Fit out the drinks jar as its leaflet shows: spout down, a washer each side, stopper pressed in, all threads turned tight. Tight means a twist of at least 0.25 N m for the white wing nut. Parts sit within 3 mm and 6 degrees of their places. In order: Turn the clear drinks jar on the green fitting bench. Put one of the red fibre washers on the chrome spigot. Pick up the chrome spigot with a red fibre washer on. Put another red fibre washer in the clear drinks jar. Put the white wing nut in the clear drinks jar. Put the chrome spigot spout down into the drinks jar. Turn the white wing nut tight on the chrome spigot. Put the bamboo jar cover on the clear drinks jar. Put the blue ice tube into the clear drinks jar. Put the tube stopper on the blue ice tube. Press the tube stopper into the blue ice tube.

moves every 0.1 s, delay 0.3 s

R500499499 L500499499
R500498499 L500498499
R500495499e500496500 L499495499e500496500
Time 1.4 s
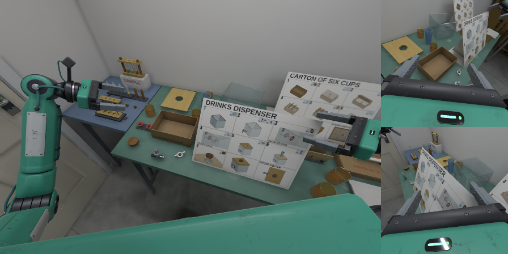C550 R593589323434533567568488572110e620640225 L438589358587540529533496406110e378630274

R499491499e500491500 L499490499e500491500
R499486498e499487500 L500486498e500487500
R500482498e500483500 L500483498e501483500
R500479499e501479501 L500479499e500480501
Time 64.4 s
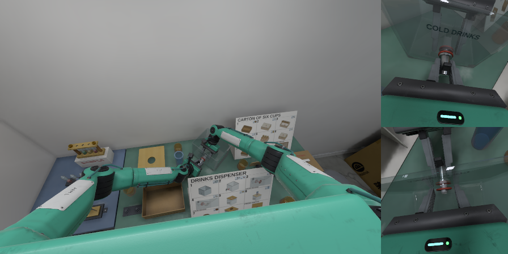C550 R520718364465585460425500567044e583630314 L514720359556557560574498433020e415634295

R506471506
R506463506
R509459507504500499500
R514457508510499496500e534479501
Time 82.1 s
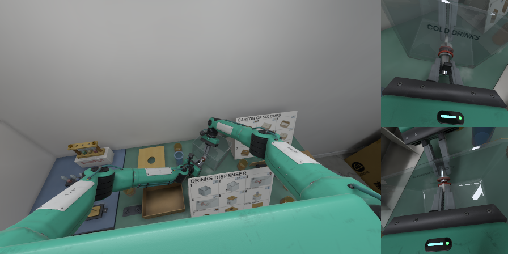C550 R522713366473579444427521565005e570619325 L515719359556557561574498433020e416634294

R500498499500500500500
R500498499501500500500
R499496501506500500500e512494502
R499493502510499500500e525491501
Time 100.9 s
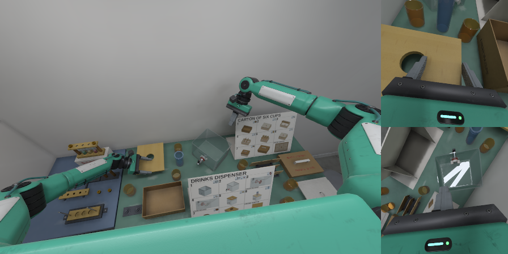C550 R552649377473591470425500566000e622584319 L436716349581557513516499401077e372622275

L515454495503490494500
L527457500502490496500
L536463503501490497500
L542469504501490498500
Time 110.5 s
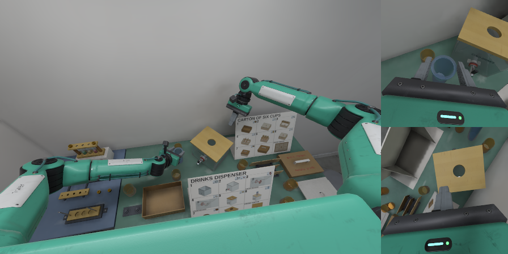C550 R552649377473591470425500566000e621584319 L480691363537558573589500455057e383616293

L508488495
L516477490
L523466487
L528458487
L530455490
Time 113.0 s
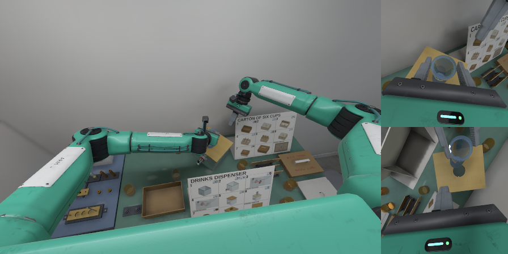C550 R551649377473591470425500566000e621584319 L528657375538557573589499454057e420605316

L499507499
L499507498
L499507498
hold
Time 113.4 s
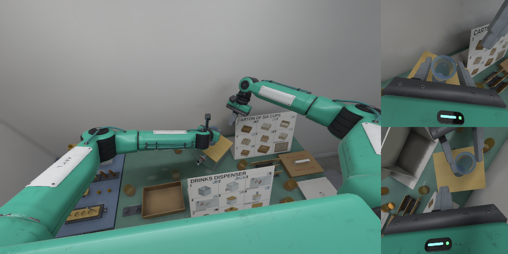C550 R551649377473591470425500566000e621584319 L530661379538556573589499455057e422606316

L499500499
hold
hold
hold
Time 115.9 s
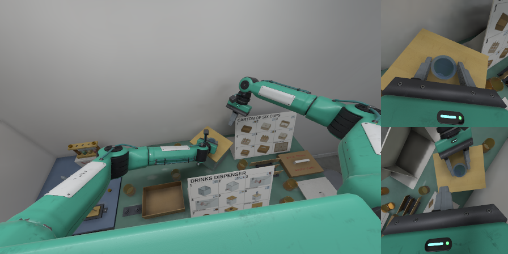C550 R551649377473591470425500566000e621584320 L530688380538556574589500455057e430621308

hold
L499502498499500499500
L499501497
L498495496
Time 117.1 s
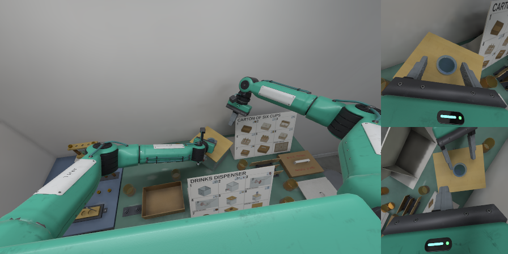C550 R551649377473591470425500566000e621584319 L523679374536557574591497458075e421618309

L458492470498494498500e461497485
L459495468498494498500
L460498465498495498497
L462500463499495499500
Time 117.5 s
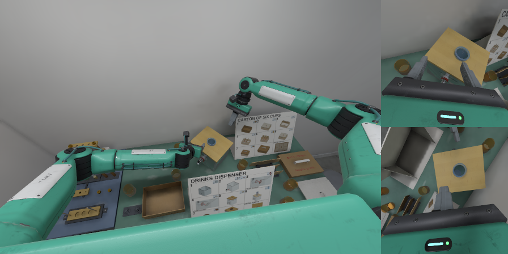C550 R552649377473591470425500566000e621584319 L504674363532558575594492467075e402617304

L464504461499495499500
L466507460498495499500
L468510459498495499500
L471512458499495499500
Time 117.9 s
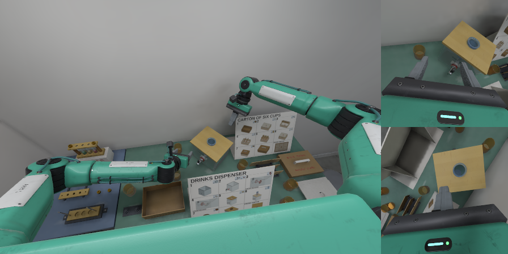C550 R552649377473591470425500566000e622584319 L487673348527560576596489474072e385617294

L474514457499495499496
L475516457499495500500e484506471
L475517457499495500500e485504472
L474518458500494500500
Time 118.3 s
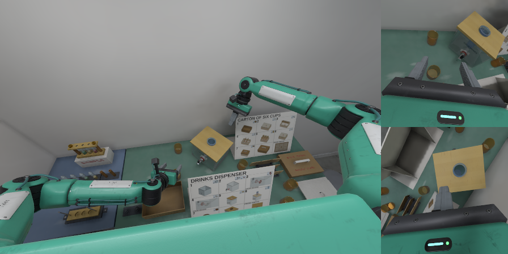C550 R552649377473591470425500566000e622584319 L474678330523561576597486482072e374620280

L474517459500494500500
L473517459500494501500
L472517459500493501500
L471518459500492502500
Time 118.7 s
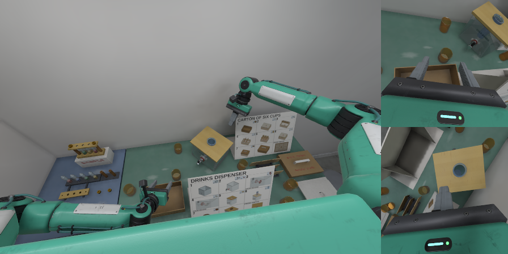C550 R552649377473591470425500566000e621584320 L461687309516562577599486491068e365624262

L470518461501491503500e493502475
L470518462501491503500e495501477
L469519462501491503500e495501476
L469520462501490503500e497503477
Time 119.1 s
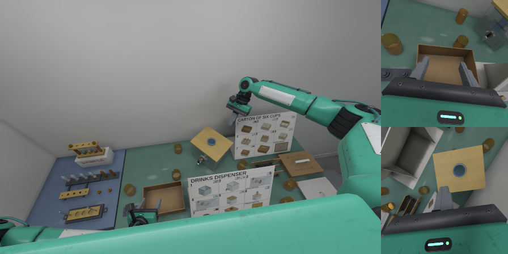C550 R552649377473591470425500566000e621584320 L450694293507562578599488501068e362625252

L468521462501490504500e500504478
L468522463501490505500e502506480
L469522464501489506500e504507481
L474519470501490505500e505508484
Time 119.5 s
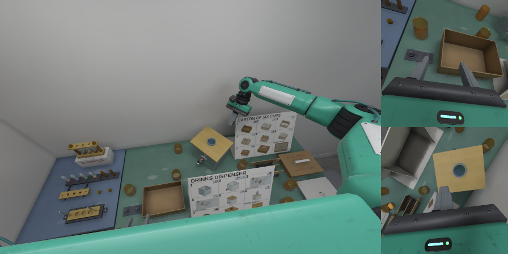C550 R552649377473591470425500566000e621584320 L436703277493561579599492515068e360625241

L481515477501493504500e505506489
L489509487500496502500
hold
hold
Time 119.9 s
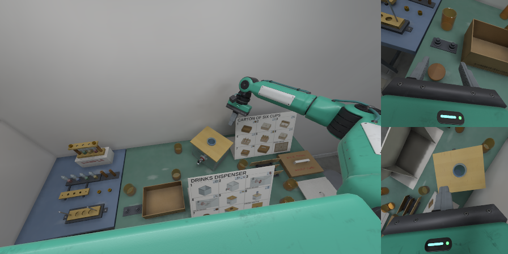C550 R552649377473591470425500566000e621584320 L424712263477558578596499529068e361628232

L500499500500500501500
hold
hold
hold
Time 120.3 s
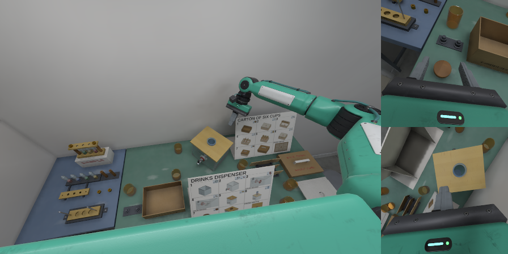C550 R552649377473591470425500566000e621584320 L422713261474558578595500531068e362629231

hold
L501500499
L501501499
hold
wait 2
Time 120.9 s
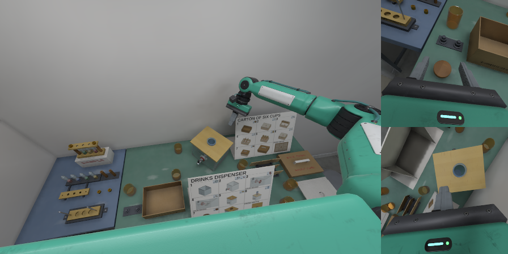C550 R552649377473591470425500566000e621584320 L422713261474557578595501531068e362629231

L499513505500500499500
L497525509
L498525507
L499520502
L500511499
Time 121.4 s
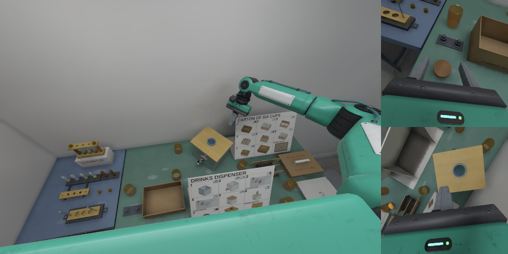C550 R552649377473591470425500566000e621584320 L422718263474557578595500531068e364631232

hold
hold
L499500499500500500460
L499500500500500500460
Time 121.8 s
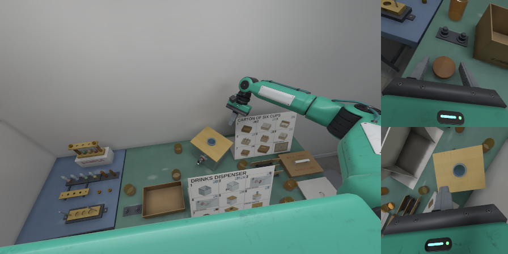C550 R552649377473591470425500566000e621584320 L421725264474557578595500531068e366634232

L500499500500500500460
L500499499500500500490
L500498499500500500490
L500490499501500500490
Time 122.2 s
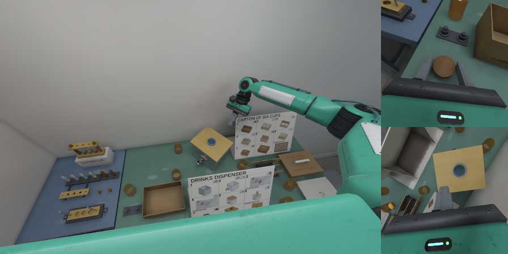C550 R552649377473591470425500566000e621584320 L421725264475558578595500531050e366634232

L500481499
L500477499e490490503
L500478500
L500487500
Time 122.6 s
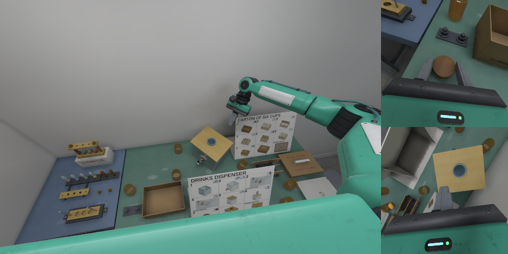C550 R552649377473591470425500566000e621584320 L421723264474557578595500531050e365633232

L500496499
hold
hold
hold
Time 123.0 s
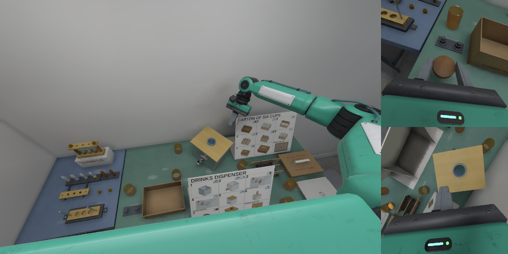C550 R552649377473591470425500566000e621584320 L421715264474557578595500531050e362629232

hold
L502489508500499501500
L504478517500498502500
L508470526501498502500
L512467533501499502500
L517468536500502502500e501498521
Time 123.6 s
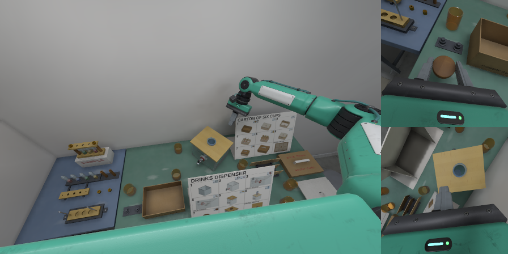C550 R552649377473591470425500566000e621584320 L422713265474557578595500532050e361629233

L521470538500504502500
L523474539500506502500
L525477539500508501500
L529480539499509500500
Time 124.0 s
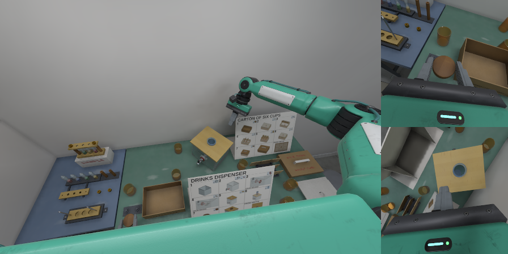C550 R552649377473591470425500566000e621584320 L427699279471556578595503532050e360627239

L530482538498510500500
L532484538498511500500e509497533
L533485538497512500500
L534487539497513499500
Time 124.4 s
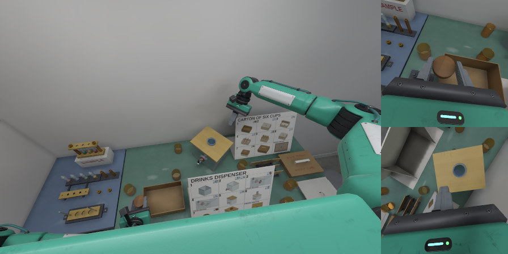C550 R552649377473591470425500566000e621584320 L438689297479557580597506522050e363627249

L535489538496513499500
L535490536496514499500
L536490535496514499500
L537490535496514499500
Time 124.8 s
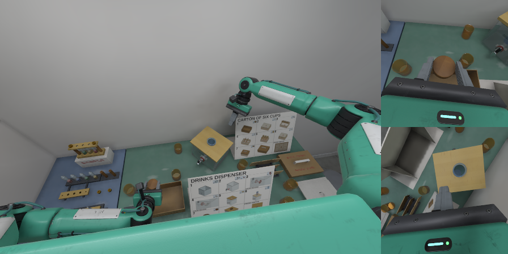C550 R552649377473591470425500566000e621584320 L453683315493560579600506504050e368626263

L538489534497514499500e518487537
L539489533498513498500
L539490532498513498500
L540491531499513498500
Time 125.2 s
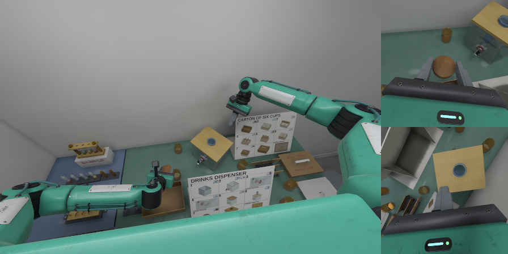C550 R552649377473591470425500566000e621584320 L469679331510565575598505483050e375623278

L542491530500514498500
L543493529502514498500
L544496527503514497500
L544499525504514496500
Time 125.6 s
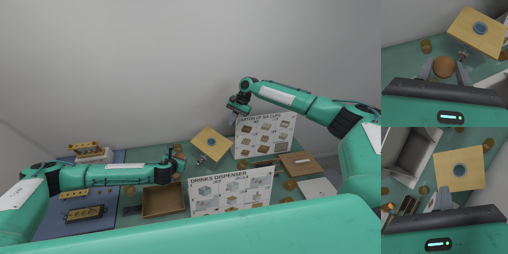C550 R552649377473591470425500566000e621584319 L487675346526567569593502464050e384618292

L544502523504514495500
L537504519505512495500
L528505513505509496500
L514504505503505498500
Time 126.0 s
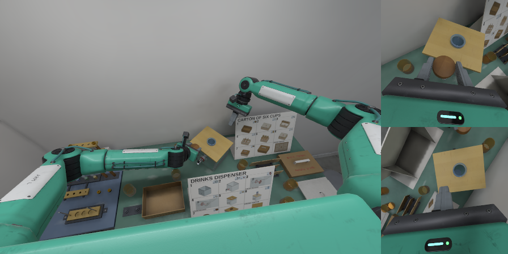C550 R552649377473591470425500566000e621584319 L507674360543563564583501444050e396615303

L503502499
hold
hold
hold
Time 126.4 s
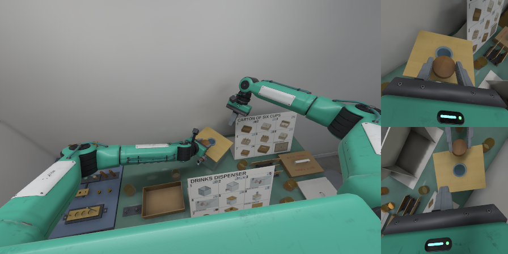C550 R551649377473591470425500566000e621584319 L520676366555557561574500433050e405616306

L499499499
hold
L498498499
hold
hold
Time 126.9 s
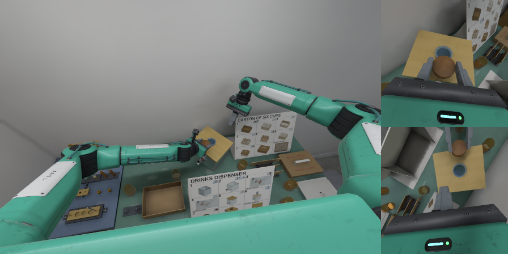C550 R551649377473591470425500566000e621584319 L520676366555557561575500433050e406616306

hold
L509502510500500499500
L519505520
L523507524
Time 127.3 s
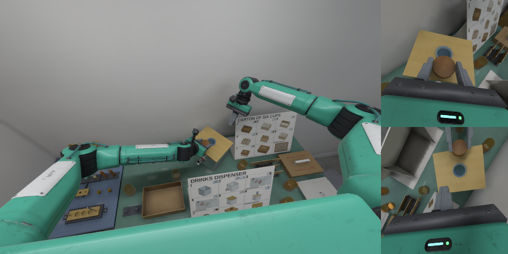C550 R551649377473591470425500566000e621584319 L520676366555557561575500433050e405615306

L521507522
L514509515
L506510506
L500510500
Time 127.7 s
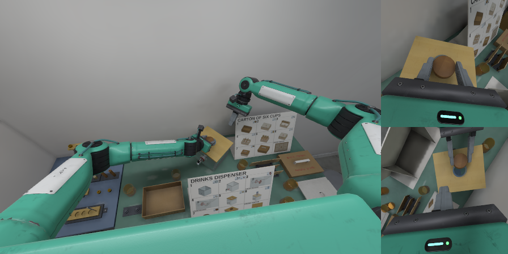C550 R551649377473591470425500566000e621584319 L529679376555557561574499433050e418615310

L498508499
L499507499
L499507499
hold
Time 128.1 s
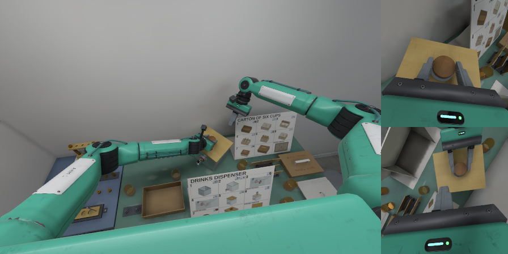C550 R551649377473591470425500566000e621584319 L531683379555557561574499433050e421617310

L498503498
hold
hold
L499503498499500500514
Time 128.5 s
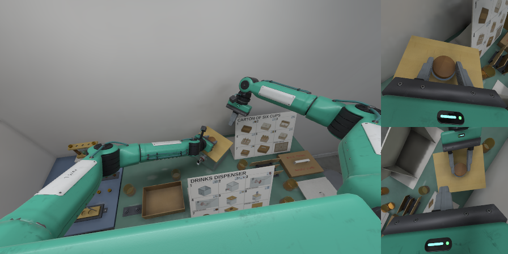C550 R551649377473591470425500566000e621584319 L531685379555556561574500433050e422619309

hold
hold
hold
L498493498
L497485497
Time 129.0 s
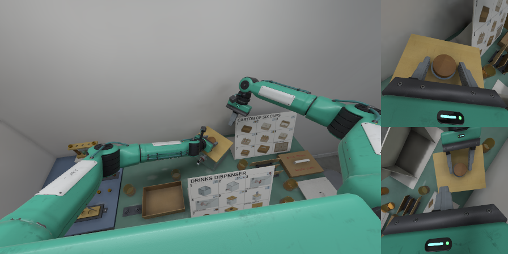C550 R551649377473591470425500566000e621584319 L531686379555557561574499433064e423619309

L498484497
L499491499
hold
hold
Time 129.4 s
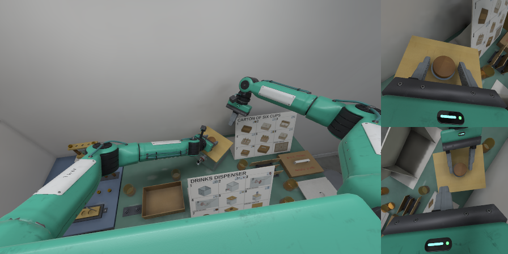C550 R551649377473591470425500566000e621584319 L530683378555557561574499433064e421617309

L499499498500500500460
L499499498500500500460
L498499499501500500460
L499499499501500500474
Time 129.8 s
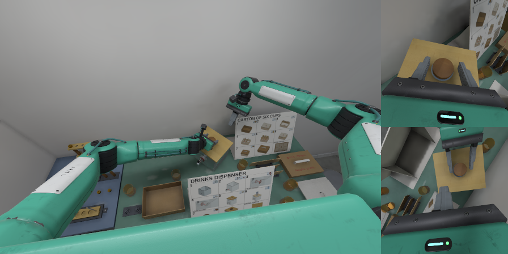C550 R551649377473591470425500566000e621584319 L530681378555557561574499433064e421616310

L499499499500500500500
hold
L499501498
L499505498
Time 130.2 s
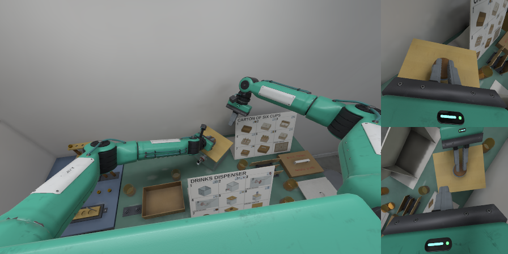C550 R551649377473591470425500566000e621584319 L530681378555557561575500433014e420616310

L499507499
L499508499
L498511498
L498514499
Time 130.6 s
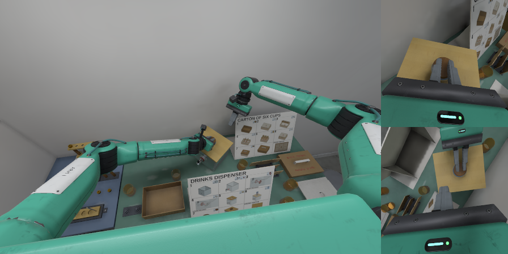C550 R551649377473591470425500566000e621584319 L530682378555557561574499433014e421617310

L497515500
hold
hold
hold
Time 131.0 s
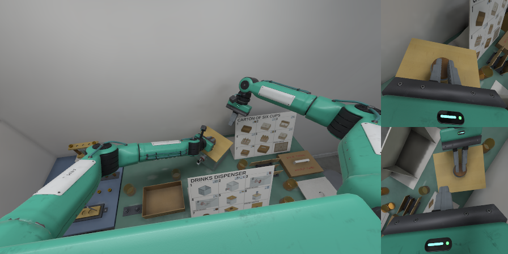C550 R551649377473591470425500566000e621584320 L531683379556555562574500433014e422618310

L497505499
L498496499497499502540
L499494500498500501540
L500494499499500500540
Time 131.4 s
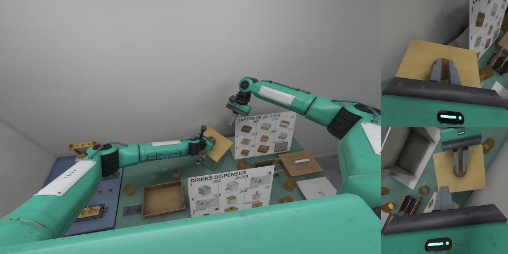C550 R552649378473591470425500566000e621584321 L531683380557554562574500433014e422619310

L499497497499500500522
hold
hold
L499500499
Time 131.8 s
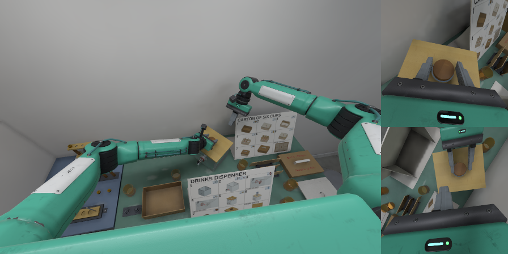C550 R551649377473591469425500566000e621584319 L531681379555556561575499433061e421616310

L499504500
L499507499
L499508498
L499507498
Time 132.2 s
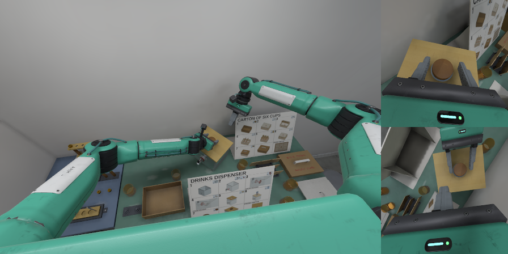C550 R551649377473591470425500566000e621584319 L531681379555557561574499433064e421616310

L499504499
L499501499
hold
L499499498500500500460
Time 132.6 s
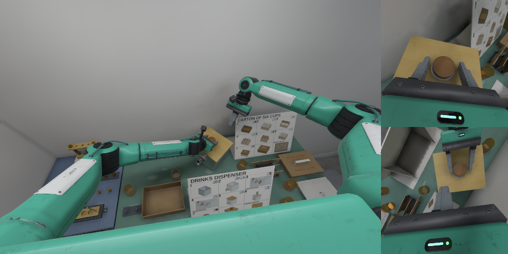C550 R551649377473591470425500566000e621584319 L531685379555557561574499433064e422618309

L499499498500500500460
L499499499501500500460
L499499499501500500490
L499498499500500500490
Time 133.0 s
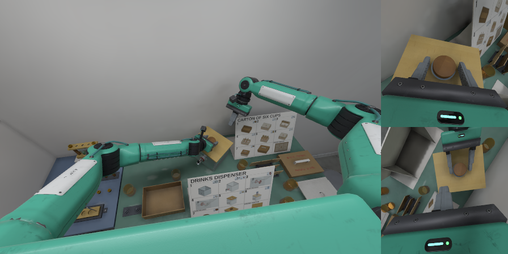C550 R551649377473591470425500566000e621584319 L531685379555557561574499433060e422618309

L499496499500500500490
L499492499
L499490498e499497502
L499491498e499497502
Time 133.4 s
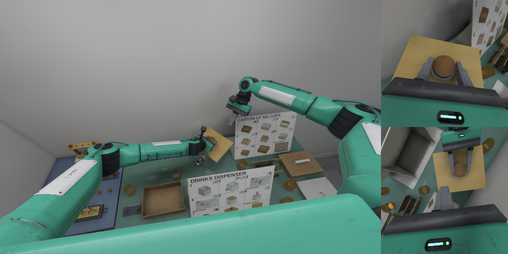C550 R551649377473591470425500566000e621584319 L531685379555557561574499433050e422618309

L499494499e501497502
Le502498501
hold
hold
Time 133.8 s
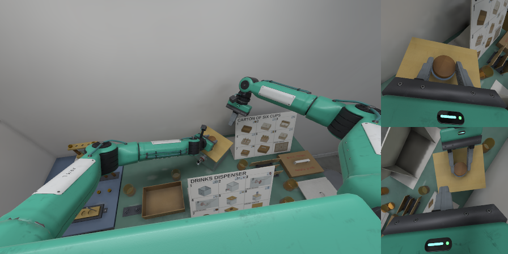C550 R551649377473591470425500566000e621584319 L531682378555557561574499433050e421617310

L499502498
L499505498
L500507499
L500506499
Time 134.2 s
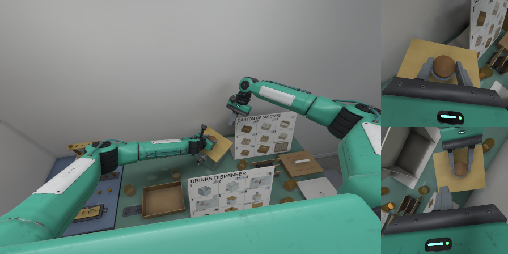C550 R551649377473591470425500566000e621584319 L531682379555557561574499433050e421617310

L499503498
L499500498500500500522
hold
hold
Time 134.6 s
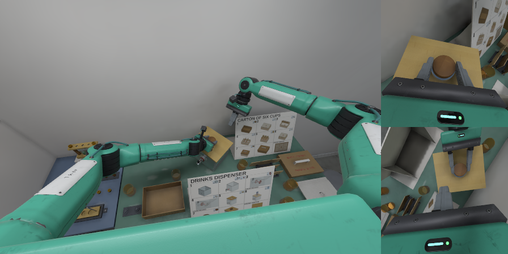C550 R551649377473591470425500566000e621584319 L531685379555557561574499433050e422619309

hold
L499497498
L496485495
L491472491
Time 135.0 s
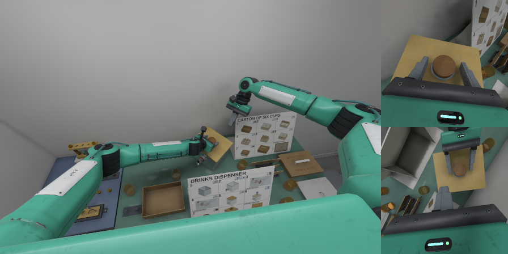C550 R551649377473591470425500566000e621584319 L531686379555557561574499433072e422619309

L485466485
L482465480
L479465477
L477466474
